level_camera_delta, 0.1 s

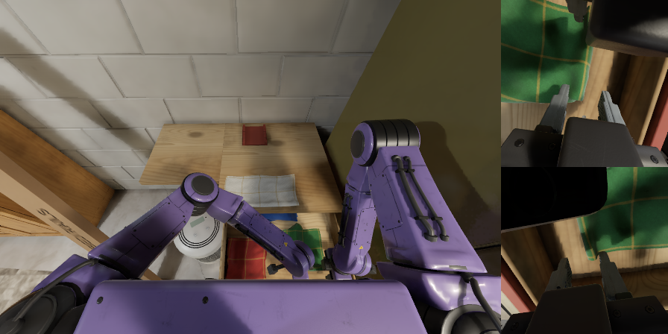R 295 743 55, 5 100 -5, 0 5 100, 43. L 185 744 57, 24 97 -5, 1 -5 -100, 45. Base. Head 0 54. Camera 1531, 0 81 58, 100 0 0

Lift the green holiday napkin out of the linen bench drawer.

R500503497 L499503497500500500500 B500500500 E500499
